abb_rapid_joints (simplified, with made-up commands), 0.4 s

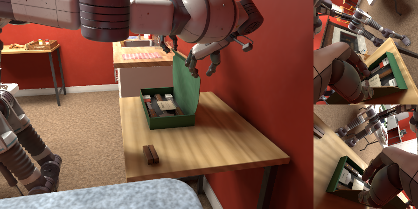R joints 95 35 -82 56 126 -103 -151, 786 -221 268, 15 49 -86, -97 26 -2, 28, tips 21 34 154, 30 82 155, 6 82 154. L joints 89 37 -63 50 113 -115 -154, 784 305 272, 15 -49 -86, 96 26 1, 28, tips 21 -34 153, 30 -83 155, 6 -82 154. Torso joints 535. Base. Camera 459 -1064 502, 16 91 -38, 98 -17 -1
T_ROB_R: MoveAbsJ [95.5,35.4,-81.8,56.1,125.9,-102.8,-151.2], v10, fine, tool0;
T_ROB_R: g_MoveTo 28.1;
T_ROB_R: Set_thumb [20.8,33.6,153.7];
T_ROB_R: Set_index [29.9,82.1,154.6];
T_ROB_R: Set_middle [5.7,82.0,154.4];
T_ROB_L: MoveAbsJ [88.5,36.6,-63.4,50.4,112.6,-114.5,-153.9], v10, fine, tool0;
T_ROB_L: g_MoveTo 28.2;
T_ROB_L: Set_thumb [21.4,-33.7,153.5];
T_ROB_L: Set_index [29.9,-82.5,154.9];
T_ROB_L: Set_middle [5.7,-82.1,154.4];
Set_torso [535.5];
Set_base [0.0,0.0,0.0];

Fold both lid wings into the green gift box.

T_ROB_R: MoveAbsJ [95.4,35.4,-81.9,56.3,125.6,-102.4,-151.1], v20, fine, tool0;
T_ROB_R: g_MoveTo 28.0;
T_ROB_R: Set_thumb [21.0,34.5,153.3];
T_ROB_R: Set_index [29.9,81.6,154.7];
T_ROB_L: MoveAbsJ [88.4,36.7,-63.6,50.7,112.1,-114.0,-153.7], v20, fine, tool0;
T_ROB_L: g_MoveTo 27.7;
T_ROB_L: Set_thumb [21.4,-34.3,153.0];
T_ROB_L: Set_index [29.6,-82.5,155.2];
T_ROB_L: Set_middle [5.8,-82.1,154.3];
Set_base [-0.5,0.2,0.0];
